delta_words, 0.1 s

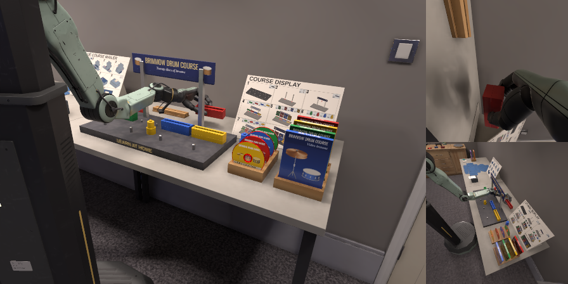R -16 402 1275, 85 50 -19, 38 -31 87, 31, tips 20 31 149, 31 79 150, 8 82 150, -14 50 69. Base. Camera 485, 2 41 91, 100 -4 0

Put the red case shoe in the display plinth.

R left 50 up 14 near 23 tipaway 3 ccw 3 tipright 3 close 15t501520495i499490497m500491497r500500499 B500500500
